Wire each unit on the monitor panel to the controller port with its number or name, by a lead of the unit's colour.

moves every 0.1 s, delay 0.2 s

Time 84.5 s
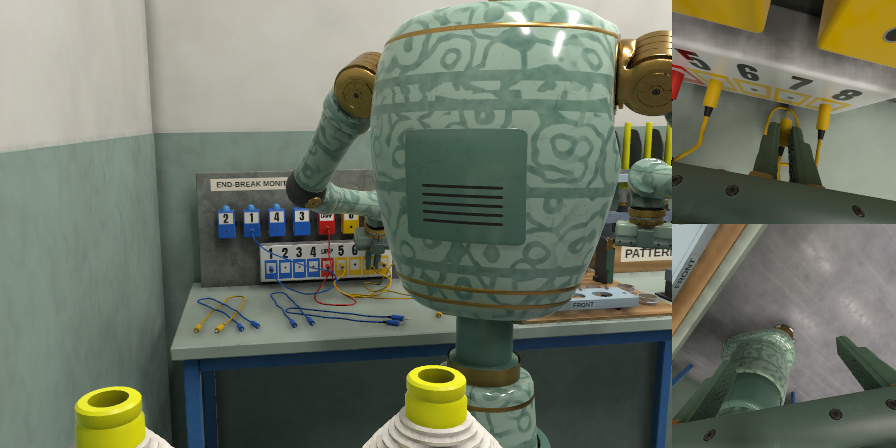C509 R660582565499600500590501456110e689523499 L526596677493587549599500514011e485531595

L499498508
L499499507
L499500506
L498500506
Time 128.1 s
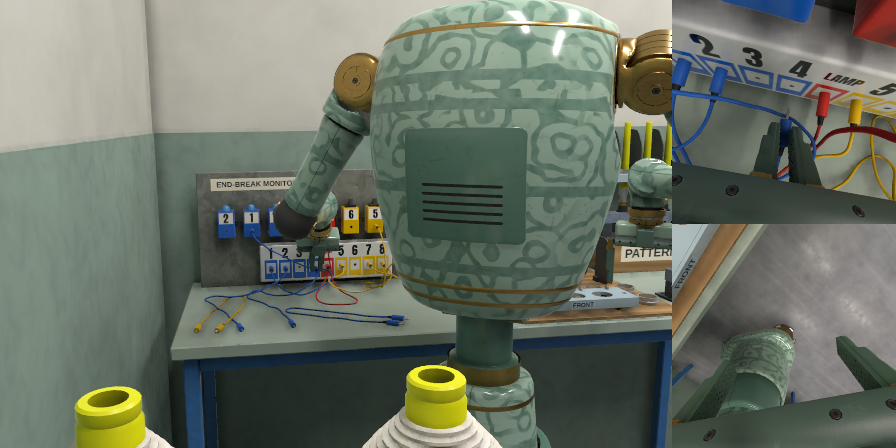C509 R660582565499600500590501456110e689522499 L487596668493587550599500515011e481544569

hold
L499499505499500500500
L498499510
L498499511499500500500
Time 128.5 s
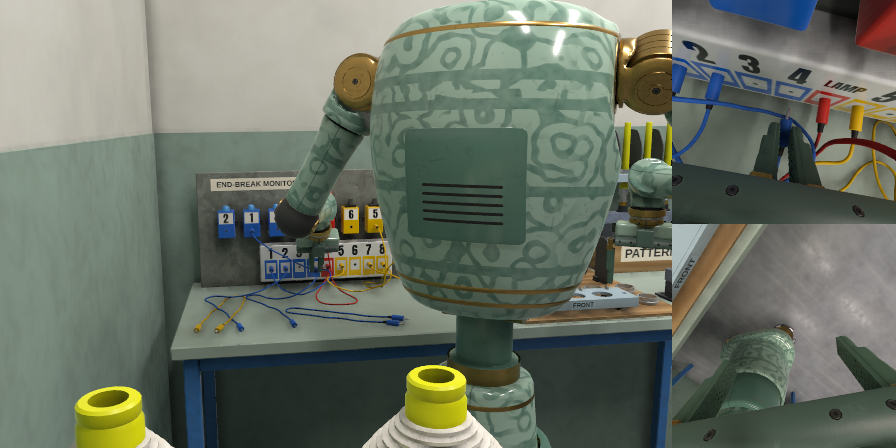C509 R660582565499600500590501456110e689522499 L486596670493586550599500514011e481544570

L498499508
L499500506
L500500506
L499500509
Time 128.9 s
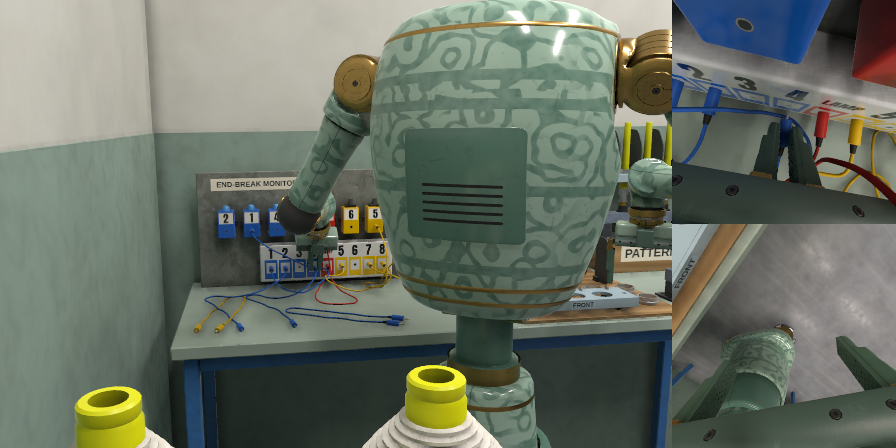C509 R660582565499600500590501456110e689522499 L485596674493587548599500514011e482543575

L499499511
L498499512
L498499513
hold
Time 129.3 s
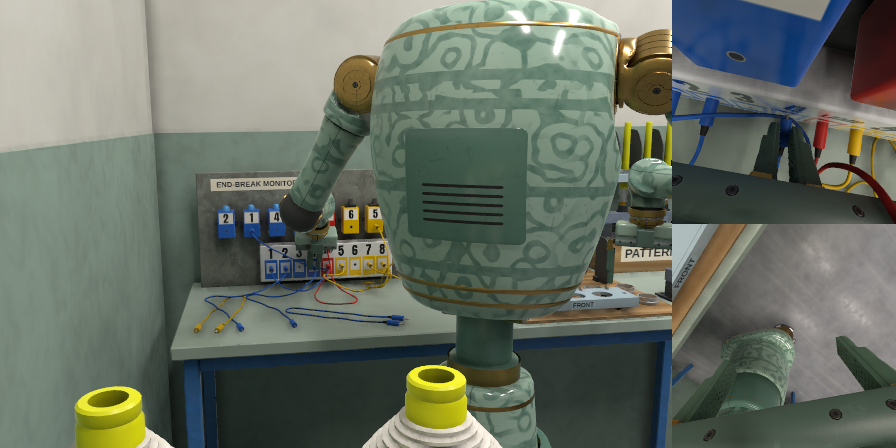C509 R660582564499600500590501456110e689522499 L485596676493587548599501514011e483542578

L498499511
hold
hold
L498499513
L498499515
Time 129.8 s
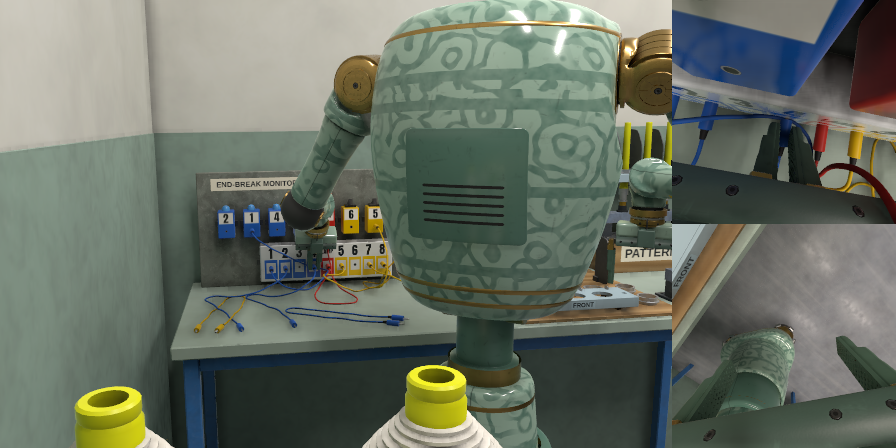C509 R660582564499600500590501456110e689522499 L485596677493588547599501513011e483541579

hold
L498499515
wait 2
L499499508
L500499501503499500510
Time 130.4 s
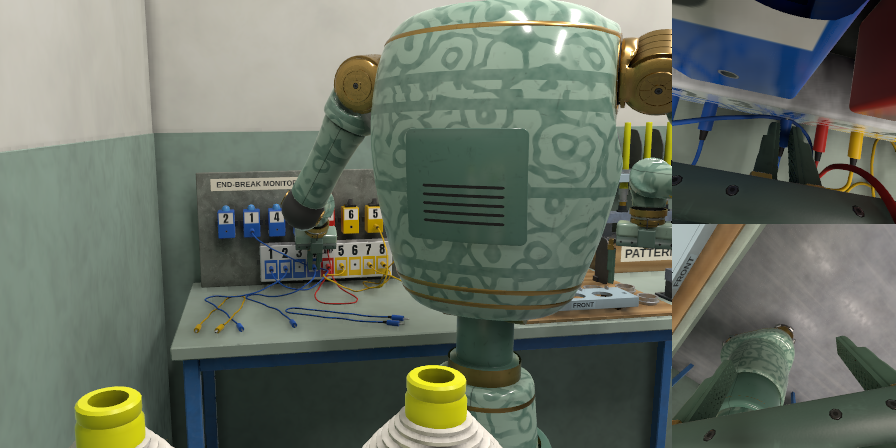C509 R660582564499600500590501456110e689522499 L485596677493588547599501513011e483541580

L501499500502499500508
hold
hold
L500499499
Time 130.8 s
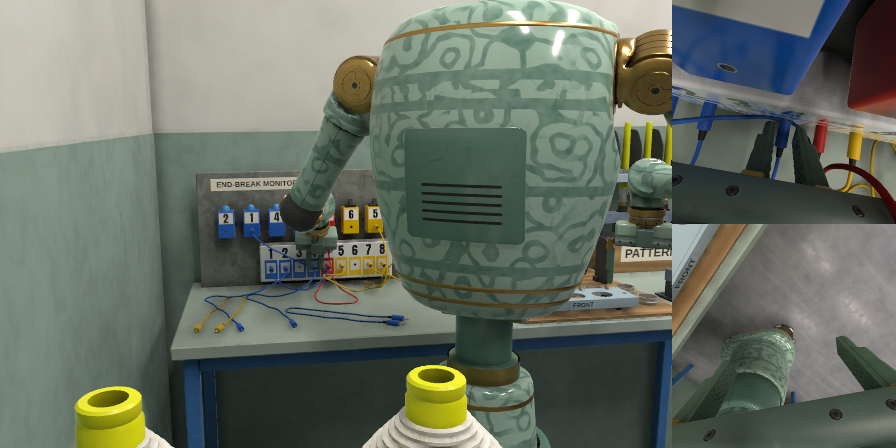C509 R659582565499600500590501456110e689522499 L485596677492587548599501514019e483542578

L500501494501500499500
L501503488502499499500
L501503485
L501503487501499500500
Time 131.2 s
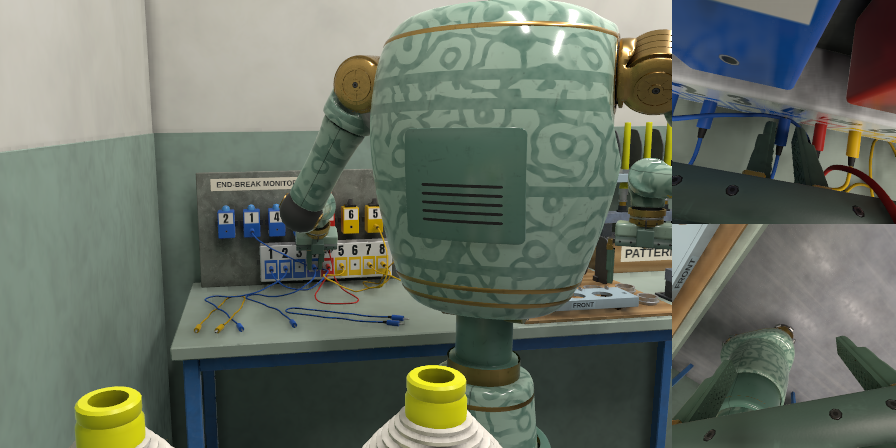C509 R660582565499600500590501456110e689522499 L485596676493587550599500514019e482542577

L501502492
L501501496
hold
hold
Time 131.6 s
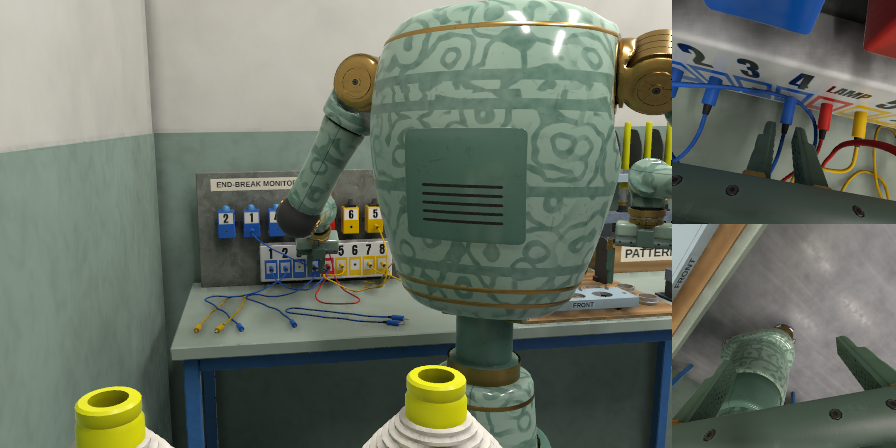C509 R660582565499600500590501456110e689522499 L486597671492586551599500515019e482544571

L500500500500500500481
hold
hold
hold
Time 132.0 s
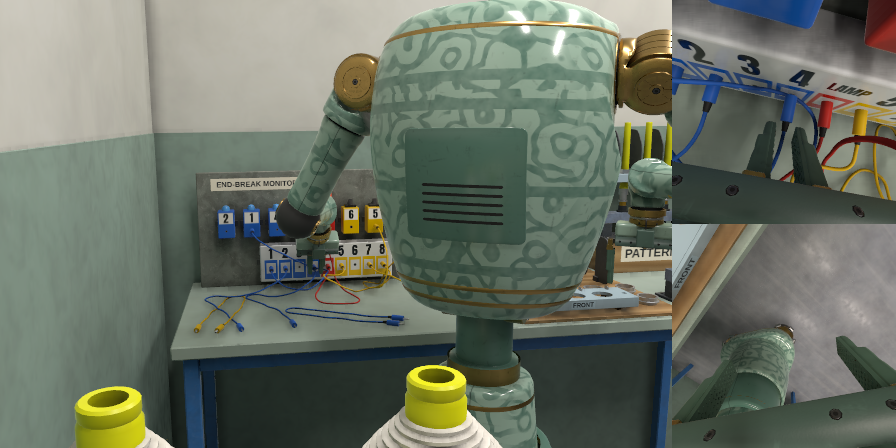C509 R660582565499600500590501456110e689522499 L486598671492586551599500515010e481544571

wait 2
L499499503
L499499506
L499499509
L498499512
L498499512
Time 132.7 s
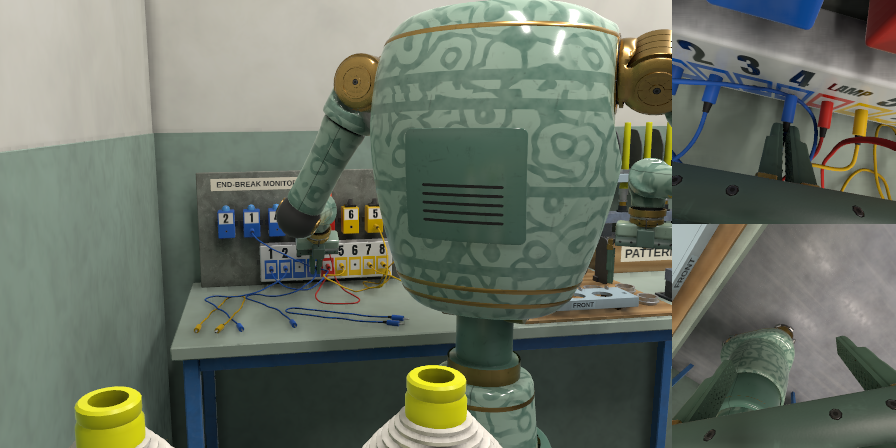C509 R660582564499600500590501456110e689522499 L486598671493586550599500515005e482544571

hold
hold
L498499514
L498499516
L498498516
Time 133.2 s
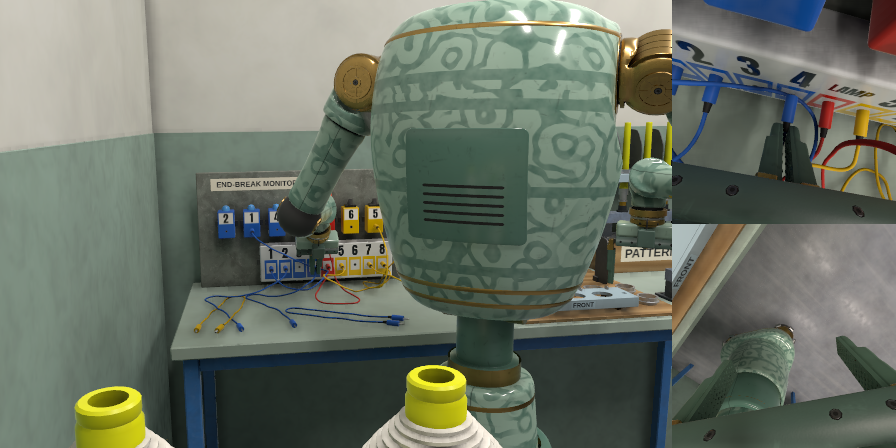C509 R660582564499600500590501456110e689522499 L486598671493587549599500515005e482543572

L498498515504500500500
hold
hold
L498498517
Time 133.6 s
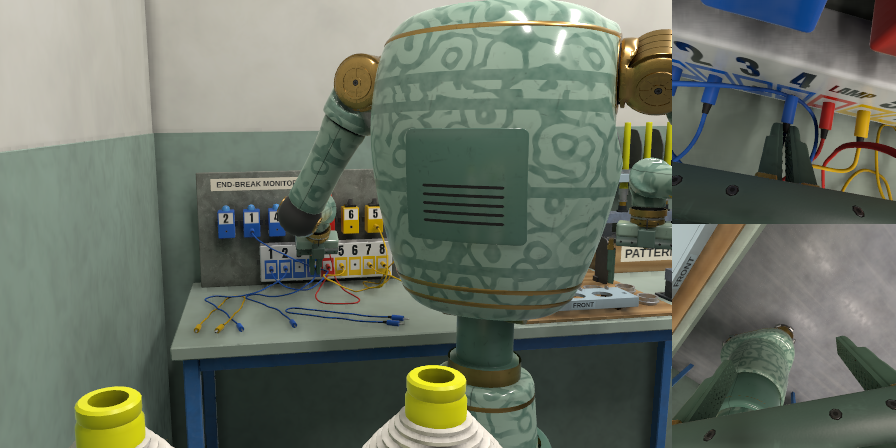C509 R660582564499600500590501456110e689522499 L486598671493587548599500515005e482543573

L498497518
L498497518
hold
hold
L499498509
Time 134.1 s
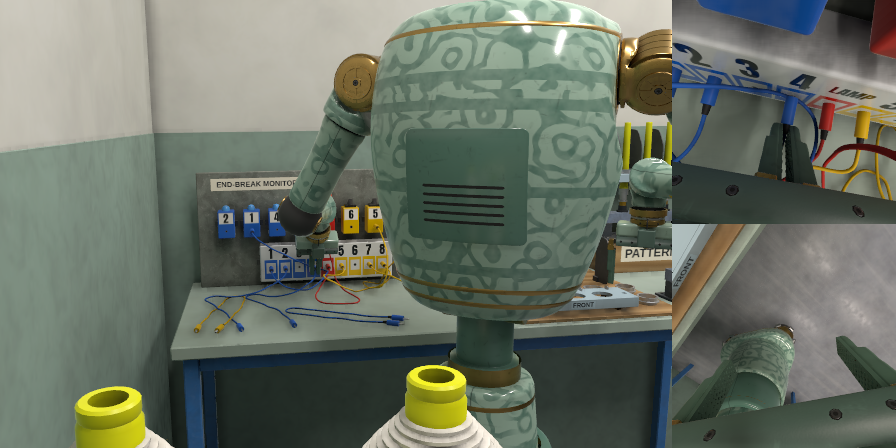C509 R660582564499600500590501456110e689522499 L486598671493587548599500515006e482543574

L500498502504500500513
L500499501
L500499500502500500500
hold
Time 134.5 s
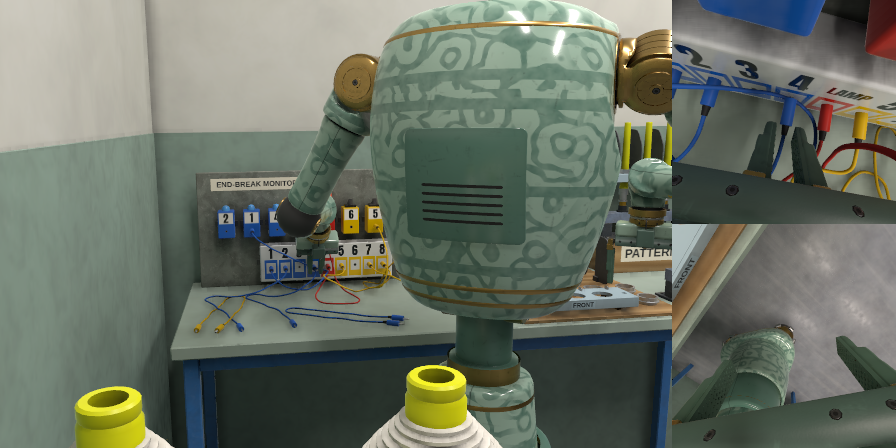C509 R660582565499600500590501456110e689522499 L486598672493586550599500515019e482544572

L500498500
L500498506
L499496511501501500500
L499495511
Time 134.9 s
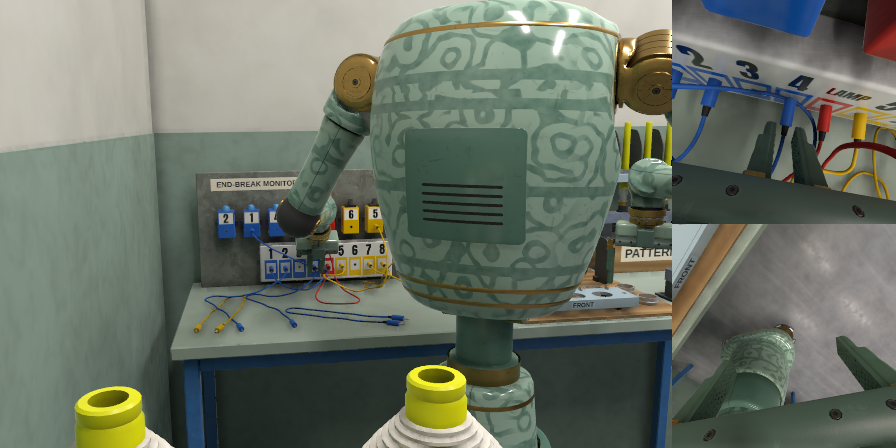C509 R660582565499600500590501456110e689522499 L486597672493586551599500515019e482544572

L499495508501500500500
L500497505501500500500
hold
hold
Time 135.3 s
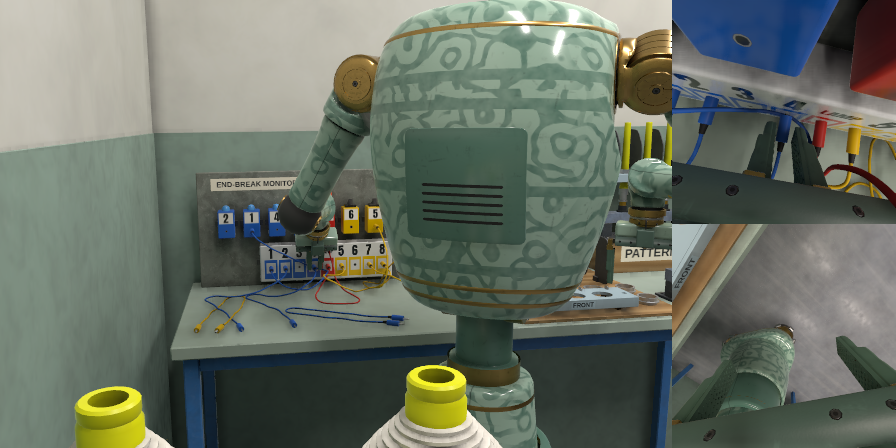C509 R660582565499600500590501456110e689522499 L485596676493585553599499515019e482543575

L499499499500500500481
hold
L500500500
hold
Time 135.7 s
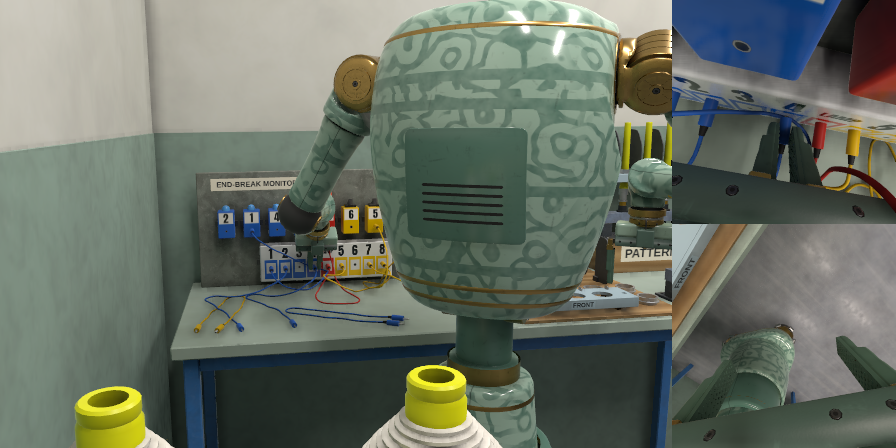C509 R660582565499600500590501456110e689522499 L485596676493585553599499514012e482543575

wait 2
L501500497
L501500495
L501500493
L502500490
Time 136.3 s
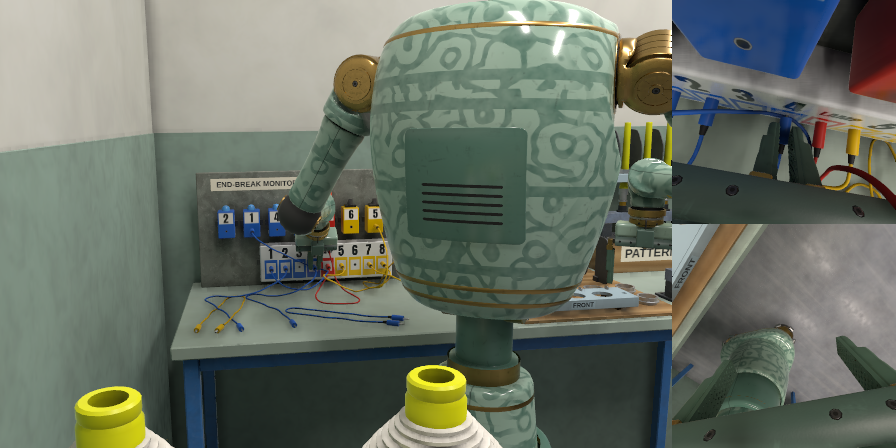C509 R659582565499600500590501456110e689522499 L485596676493584553599500514011e482543575

L502500488
L502500488
L501499487
L502499481
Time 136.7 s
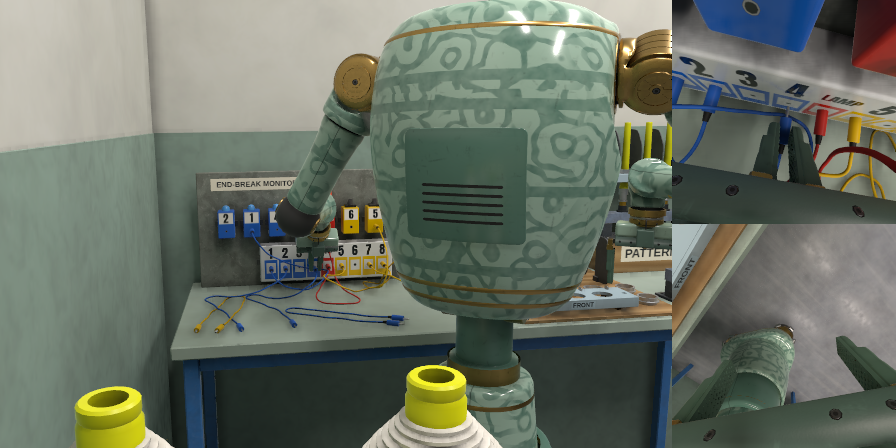C509 R660582565499600500590501456110e689522499 L486596672493585553599499514011e481543572

L503500474
L504502470
L503502470
L504502472
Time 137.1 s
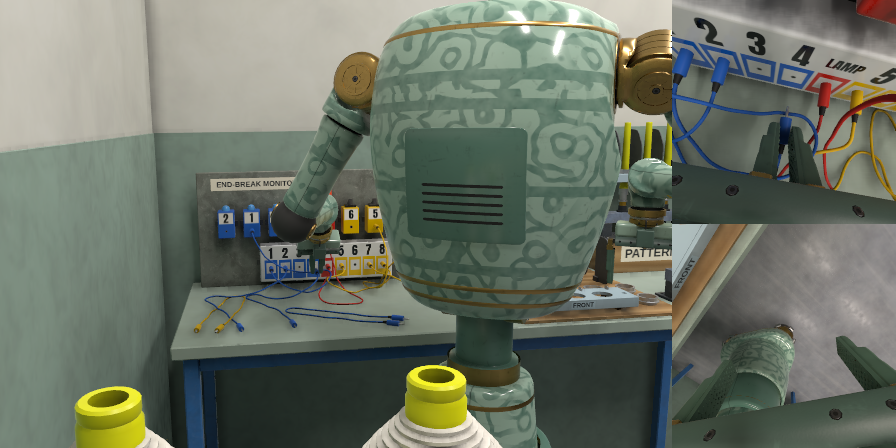C509 R660582565499600500590501456110e689522499 L487596663493585553599499514011e480545564

L503502478
L502501485
L500500492
L500500497
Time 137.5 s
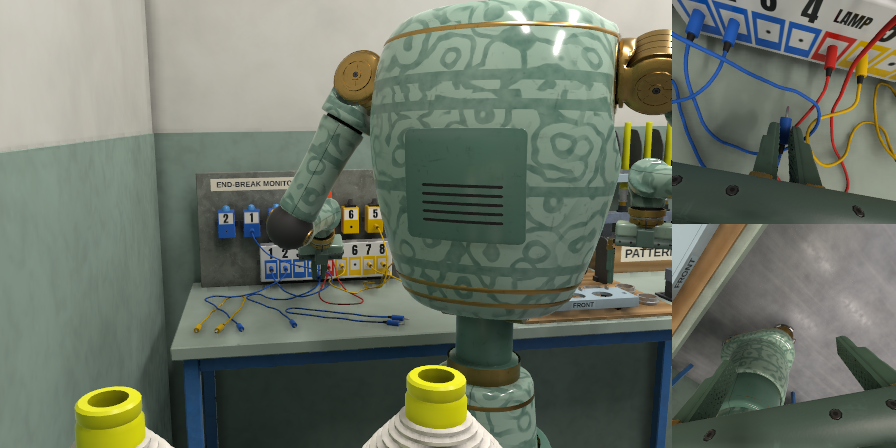C509 R660582565499600500590501456110e689522499 L489597652493585553599499514011e478546553

hold
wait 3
L500500500
L501501500
hold
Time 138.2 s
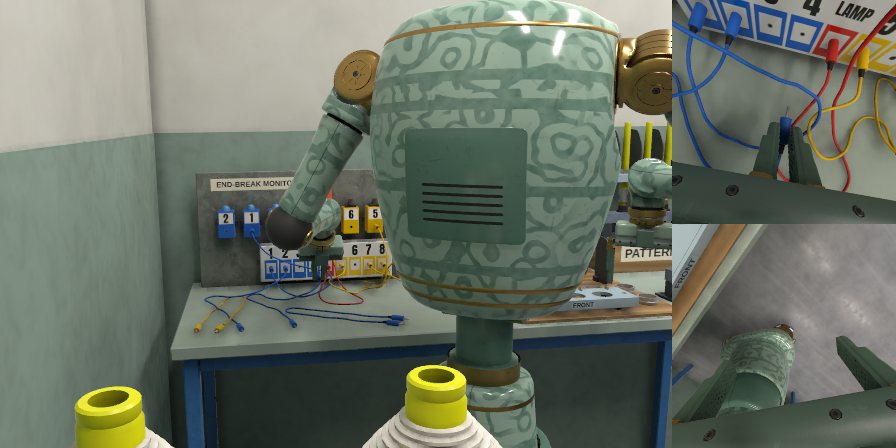C509 R660582565499600500590501456110e689522499 L489597651493585553599499514011e478546551

hold
hold
hold
L498502506499500500500
L496504513498500500500
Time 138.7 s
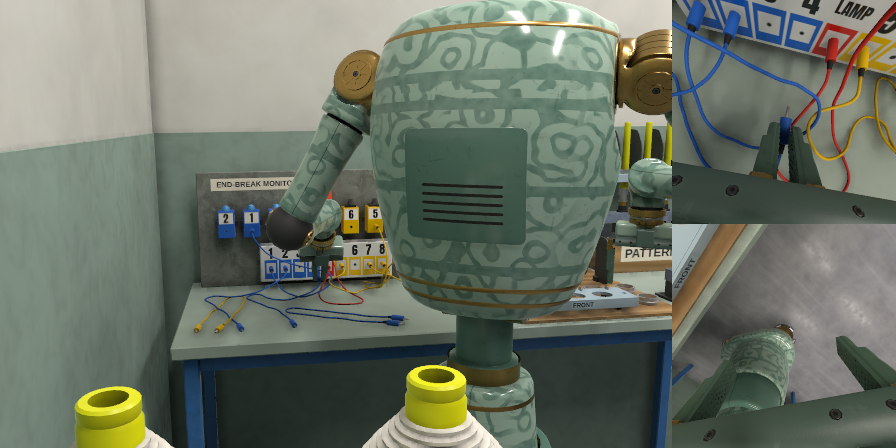C509 R660582565499600500590501456110e689522499 L489597651493585553599499514011e478546551

L496503521
L496501525
L497499525
L497497522
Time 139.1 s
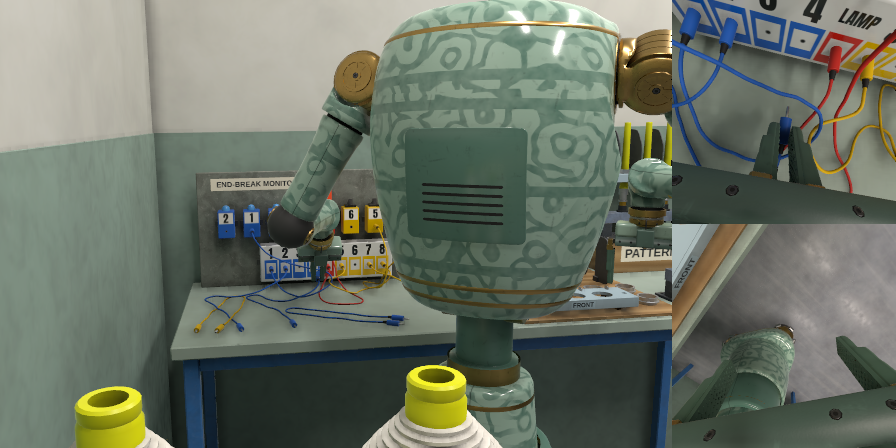C509 R660582565499600500590501456110e689522499 L488598655493586551599500514011e479546557

L498495518
L498493514
L499493510
L499495506
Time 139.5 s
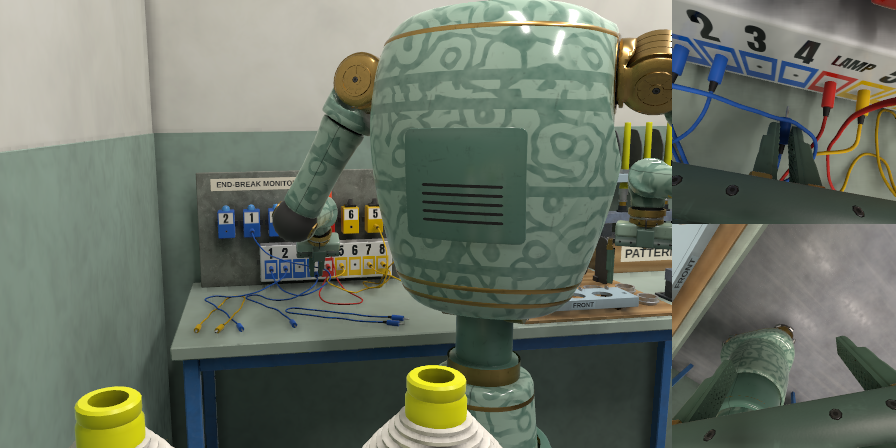C509 R660582565499600500590501456110e689522499 L487598666493586551599500514011e480545566

L499497503
hold
hold
hold
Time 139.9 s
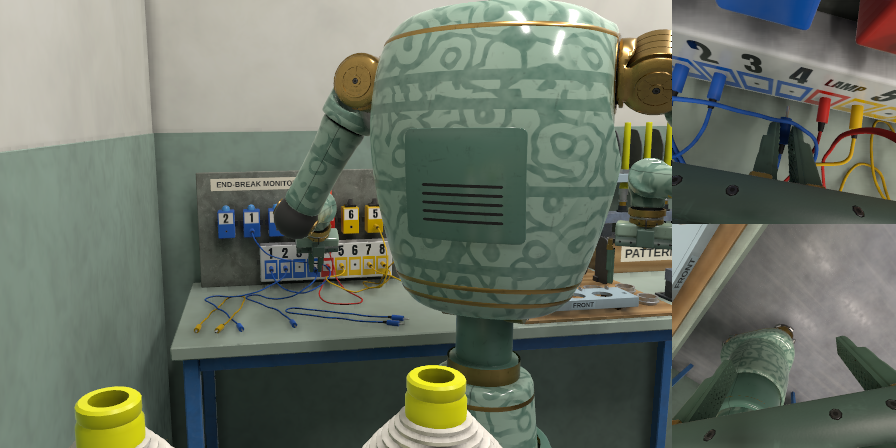C509 R660582565499600500590501456110e689522499 L486596669493586551599500514011e480544569

L500499505
L500499509
L499499509
L499500507
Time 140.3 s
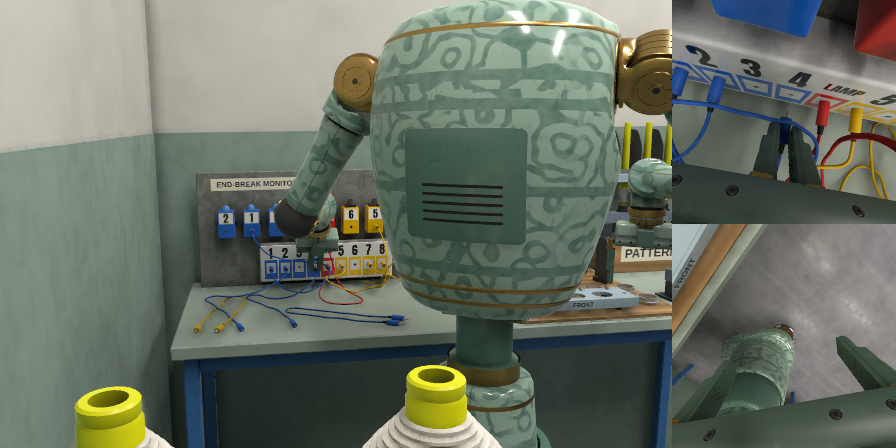C509 R660582565499600500590501456110e689522499 L486595671493586551599500514011e481544570

L499500506
L499499507
L499499509
L499499511
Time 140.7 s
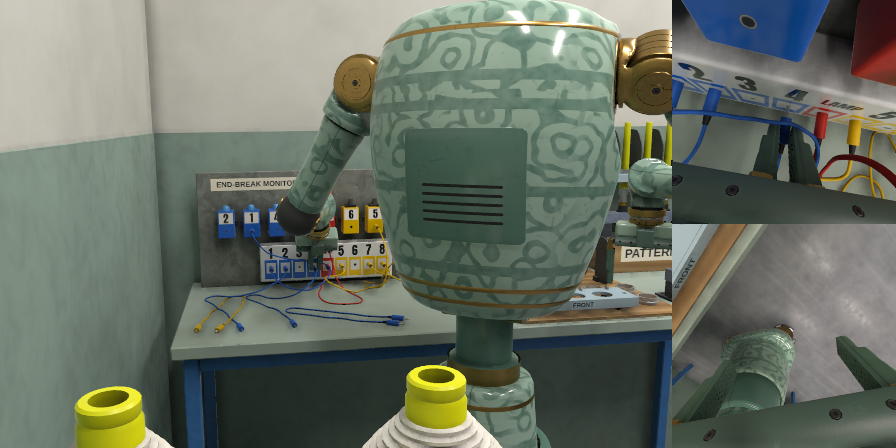C509 R660582565499600500590501456110e689522499 L486595674493586551599500514011e482543573

L499500512
L499500512
L499499510
hold
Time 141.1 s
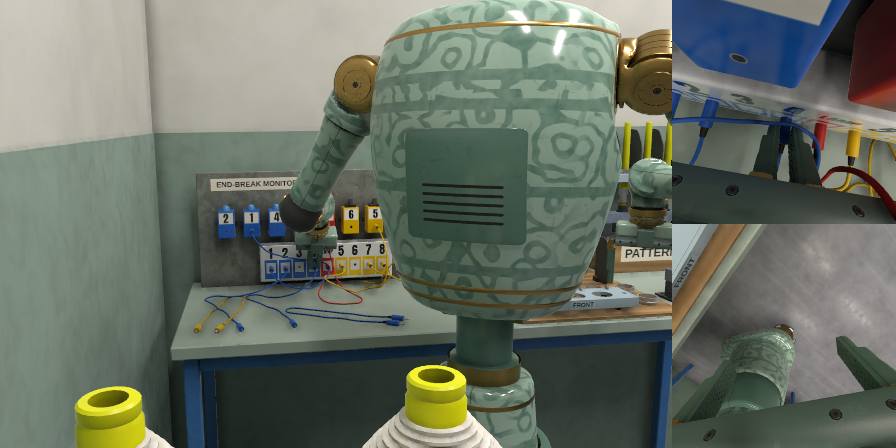C509 R660582564499600500590501456110e689522499 L485596677493586550599500514012e483542577

hold
L500499504
L500499499
hold
L501499499501500500510
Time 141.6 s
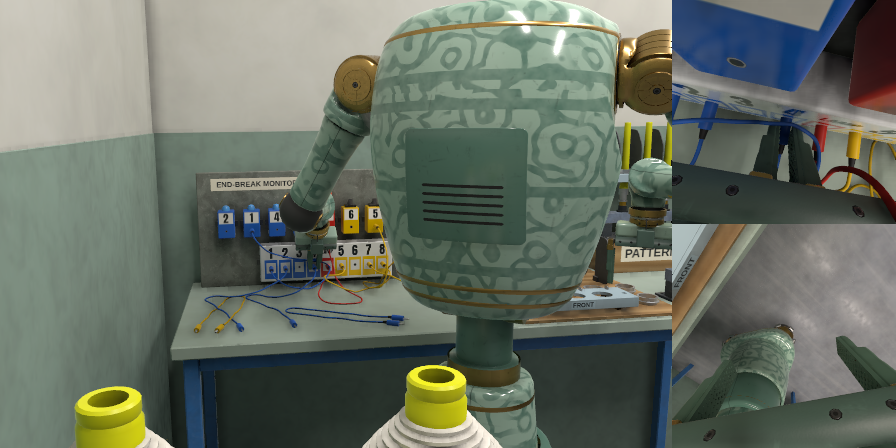C509 R660582565499600500590501456110e689522499 L485596677493586550599500514011e483542577

hold
hold
hold
L500499498
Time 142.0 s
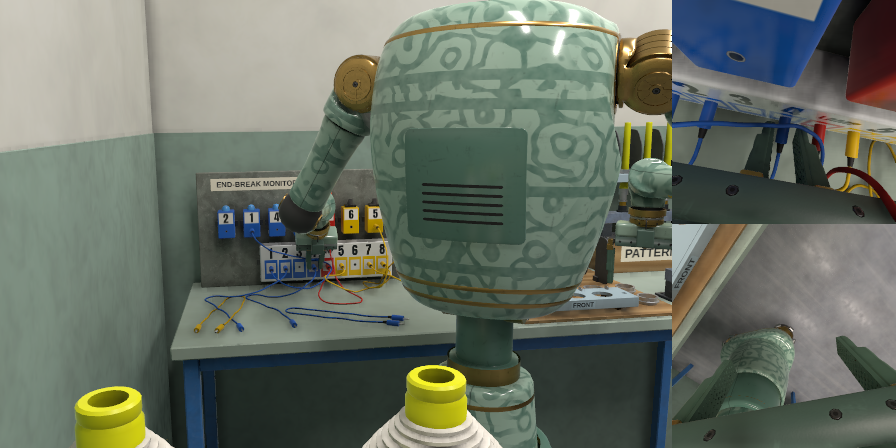C509 R660582565499600500590501456110e689522499 L485596677493585552599500514021e482542576

L502495488
L504491475
L507487459
L510484449500501500500
L514484444500504500500
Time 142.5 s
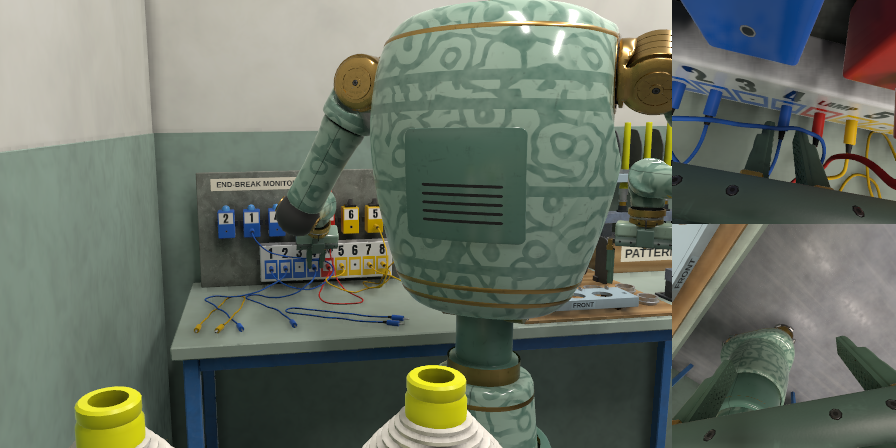C509 R660582565499600500590501456110e689522499 L486594672493585552599500514021e481543571

L516485443499508500500
L521487443499516501500
L524488445500523501500
L529491448499531500500
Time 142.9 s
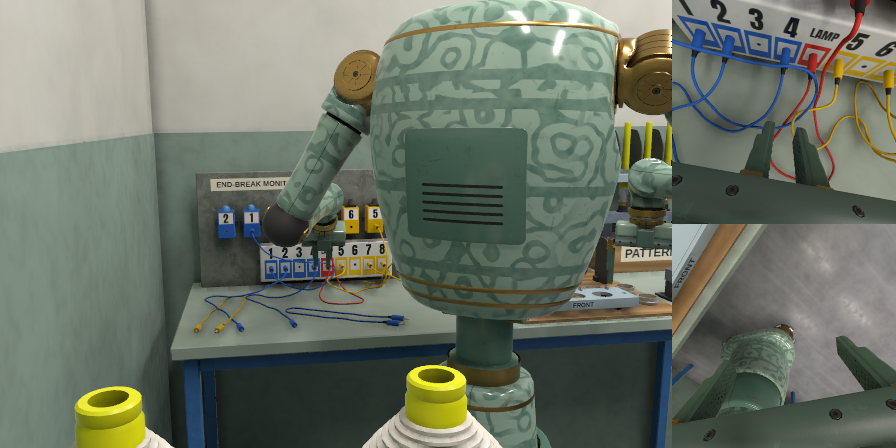C509 R660582565499600500590501456110e689522499 L492587649496585552600500508021e476544550

L532494451499538500500
L532498457499542500500
L530501464499543500500
L529504471499543500500
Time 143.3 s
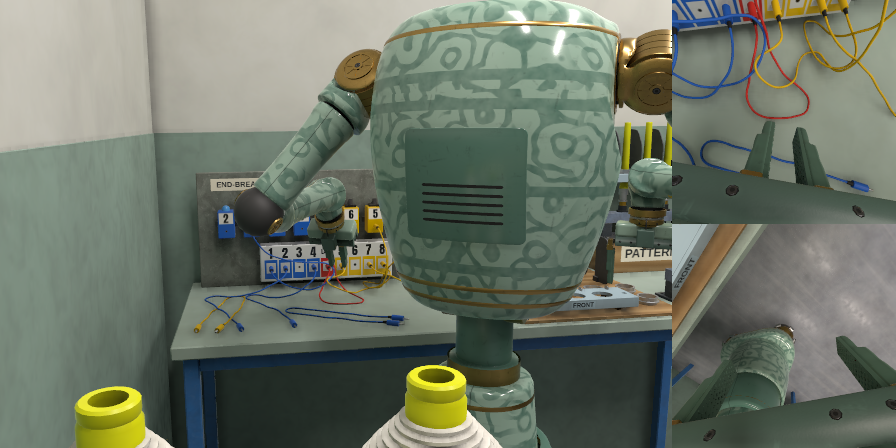C509 R660582565499600500590501456110e689522499 L504583627516585549594502466021e464534534

L528506475499543500503e477473533
L527508478499543500500e484479541
L527511480499543500500e491484547
L526513482499543501500e499492550
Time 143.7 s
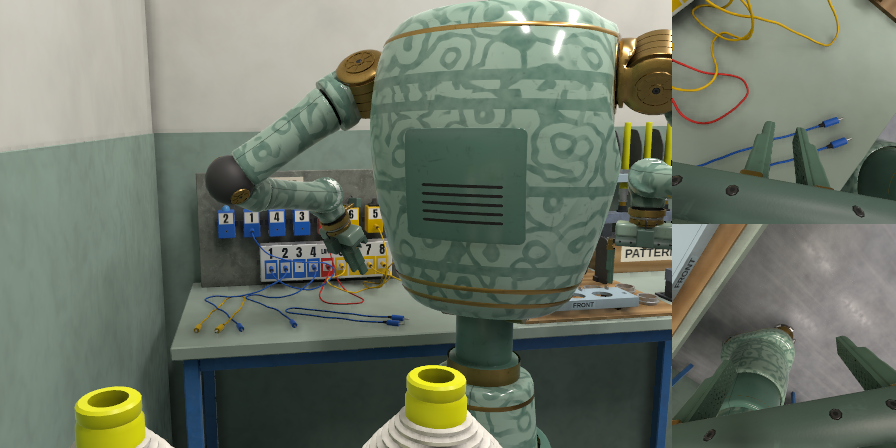C509 R659582565499600500590501456110e689522499 L517584614541586530556502417024e451520541

L525517485500542501500e509503547
L526526488499540500500e521520538
L525533490499537500500e530531528
L518531494500523500500
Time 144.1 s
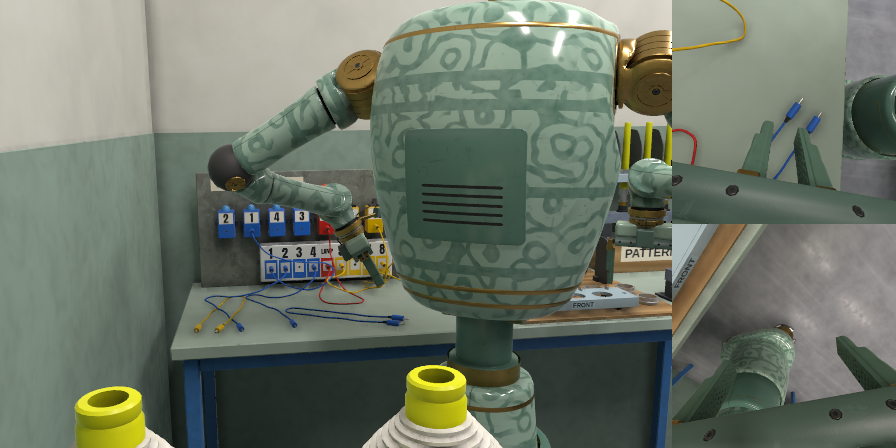C509 R659582565499600500590501456110e689523499 L529590606549587500497502400024e450518561

L509524498
L503514499500501500500
hold
hold
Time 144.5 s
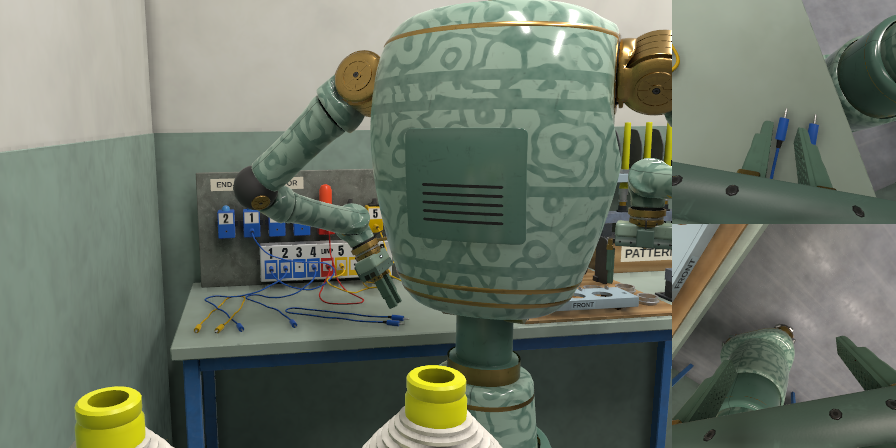C509 R660582565499600500590501456110e689522499 L537603604546587483463501407024e461529568

hold
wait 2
L499499500
hold
hold
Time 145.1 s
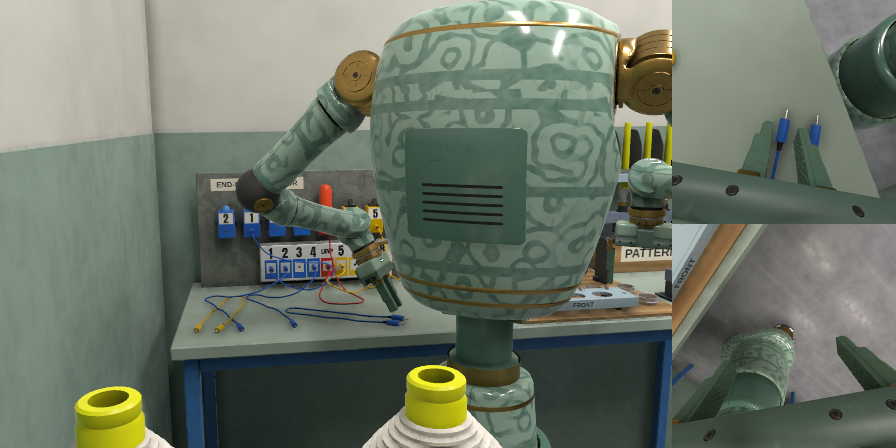C509 R660582565499600500590501456110e689522499 L537604604546587483463501407024e461530568

hold
L500504499499501499500
L501508499498502498500
L502510499498502498500
L501511499
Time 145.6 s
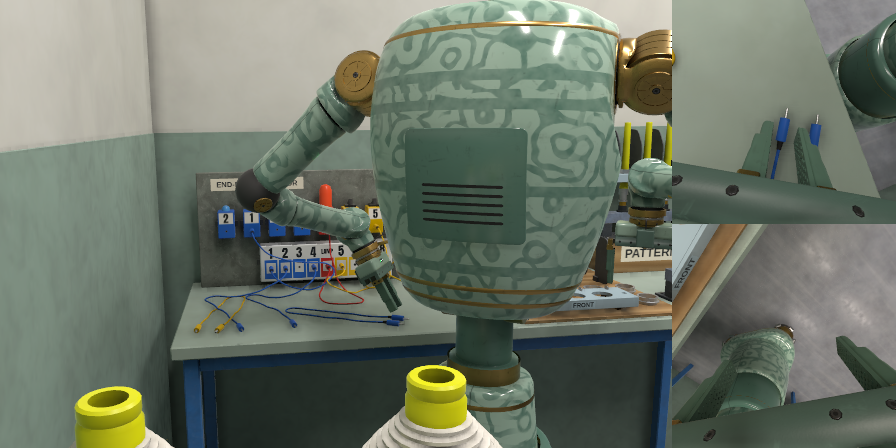C509 R660582565499600500590501456110e689522499 L537604604547587483463501407024e461530568

L500509498
L500506499
hold
hold
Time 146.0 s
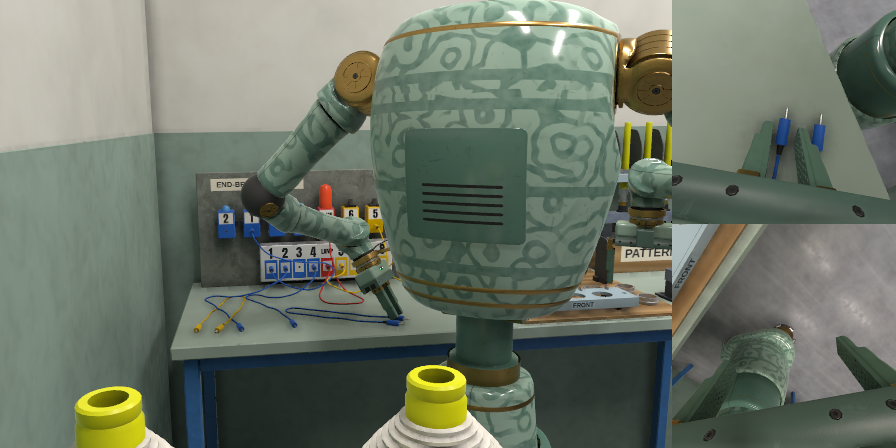C509 R660582565499600500590501456110e689522499 L537609603548585480461500408024e464532567

L500500500500500501476
L500500500
L500500500500500500500
hold
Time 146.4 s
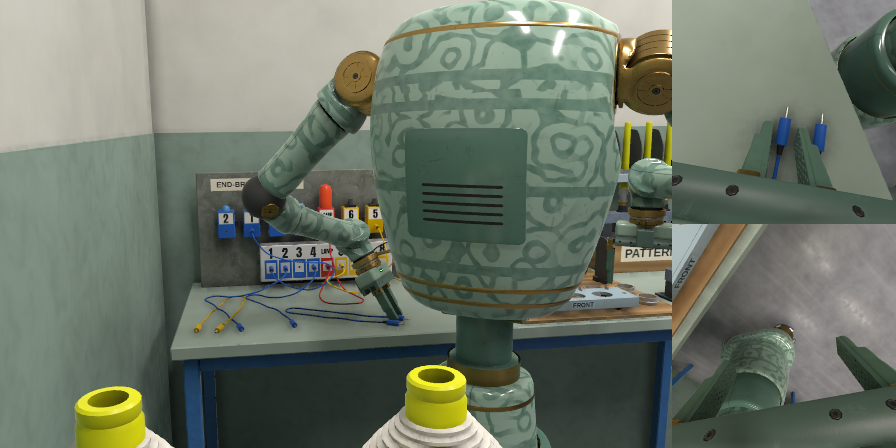C509 R660582565499600500590501456110e689522499 L537610603548586480461500408023e464533567

hold
hold
L498488499
L493477500500497500500
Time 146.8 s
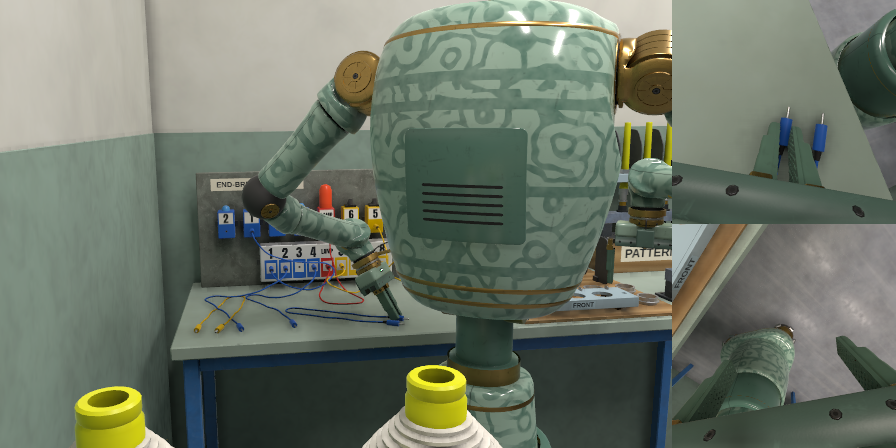C509 R660582565499600500590501456110e689522499 L537610603548586480461500408011e464533567

L482472501500486500500
L473472502500474500500e468468480
L471477504500467500500e472471471
L472485507500464500500e480479466
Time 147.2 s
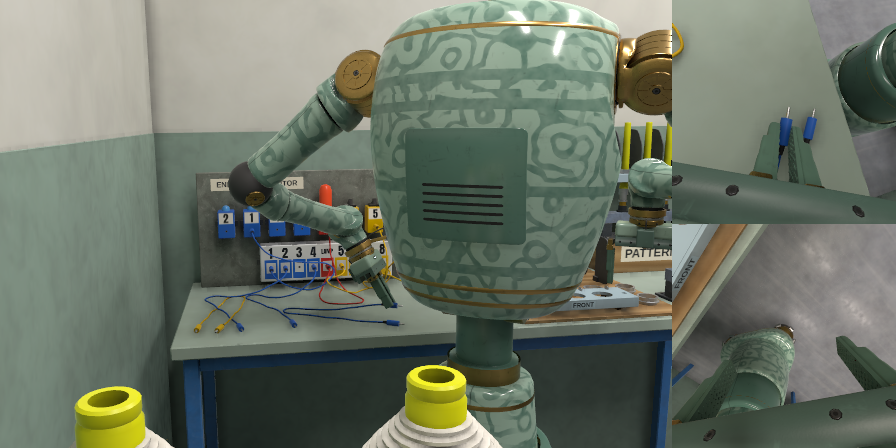C509 R660582565499600500590501456110e689522499 L532601604550586487474500403011e458526567

L472491509500462500500e489490460
L472494511500462501500e497501455
L471496512500462501500
L470498514500462501500
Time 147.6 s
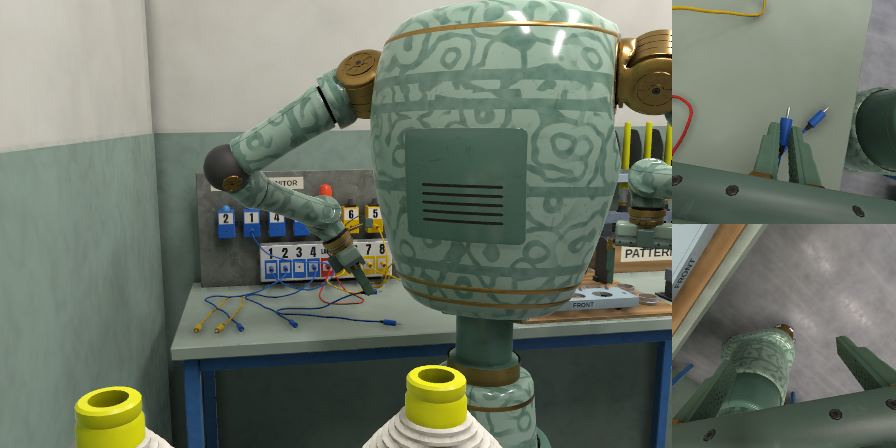C509 R660582565499600500590501456110e689522499 L520594607549586513527499404011e449517552

L470499517500462501500
L470499519500462501500
L469500523500463501500e530530473
L468501527500463501500
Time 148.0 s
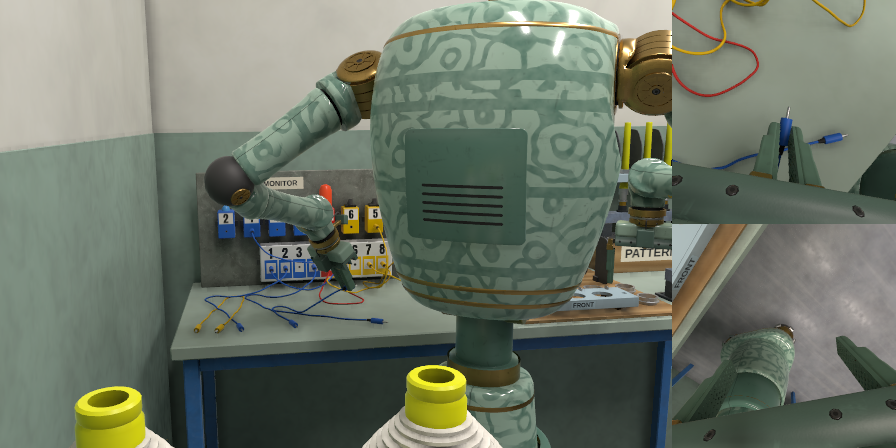C509 R660582565499600500590501456110e689523499 L507593613535586537574499433011e453521535

L467503534500463501500
L466504540500464501500
L469504545500469501500
L472503548499476501500
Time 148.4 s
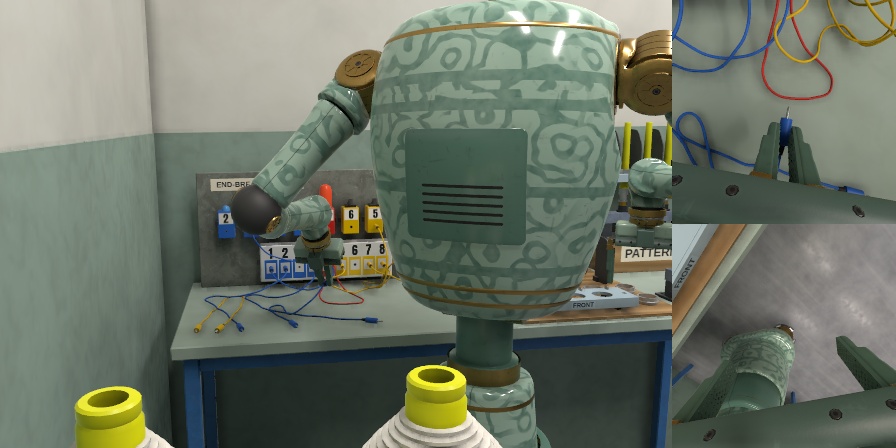C509 R660582565499600500590501456110e689523499 L495594624514587548597499474011e465534529

L477503551499484501500
L481503553500490500500
L485503553500495500500
L488503552
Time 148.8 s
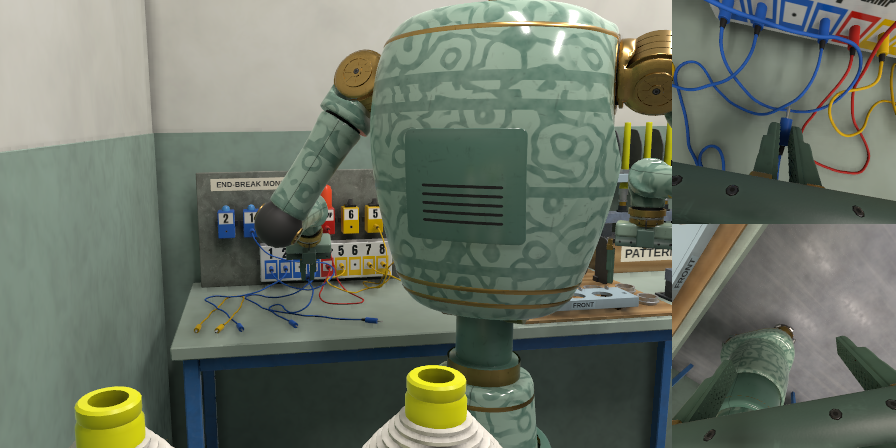C509 R660582565499600500590501456110e689523499 L481595647494587549599500512011e474543545

L492502541
L496500527
L499500513
hold
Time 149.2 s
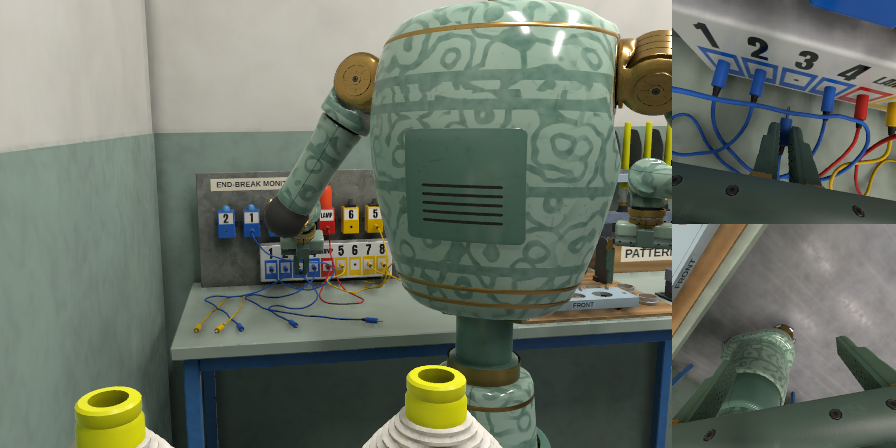C509 R660582565499600500590501456110e689523499 L476596665493587549599500515011e476543565

L500500501
hold
hold
L500499499
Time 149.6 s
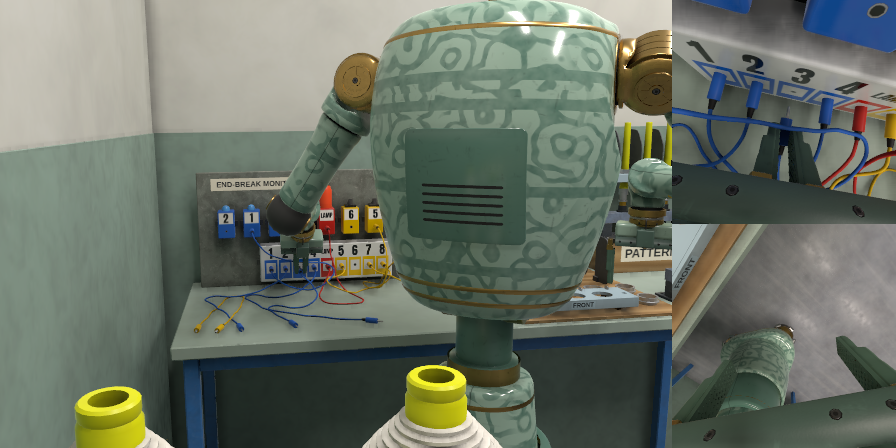C509 R660582565499600500590501456110e689523499 L476596668493587549599500515011e477542569

hold
L500499502
L500499507
L500499510
L500499508
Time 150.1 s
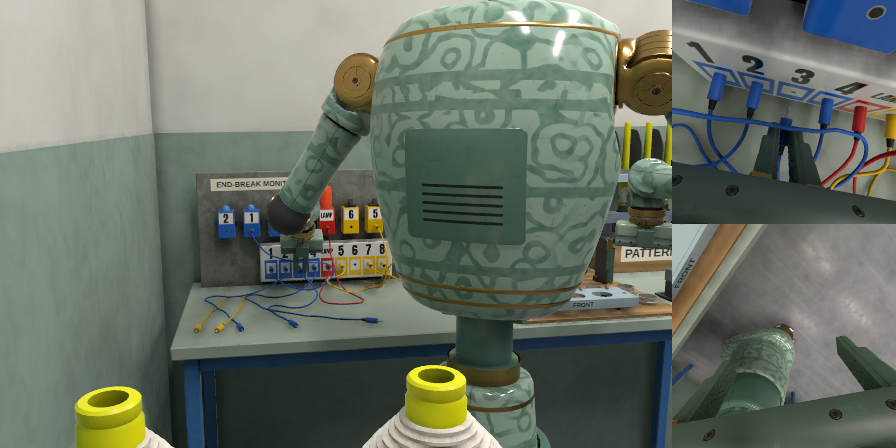C509 R660582565499600500590501456110e689523499 L476596668493587549599500515011e477542569

L499499506
L499499506
L499499508
L499500510
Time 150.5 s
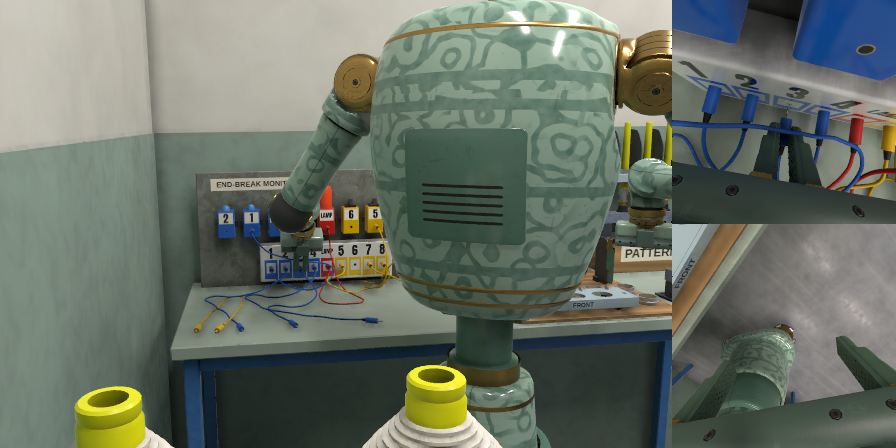C509 R660582565499600500590501456110e689523499 L476596672493587549599500515011e478541573

L498499512
L498499512
L498499512
L499499509502500501500
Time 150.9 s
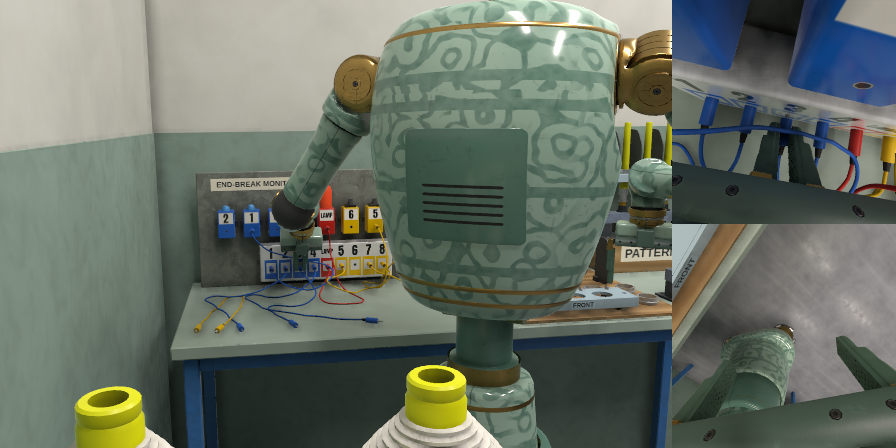C509 R660582564499600500590501456110e689523499 L475596675493588548599500515011e479540577

hold
L499499508503500500500
hold
hold
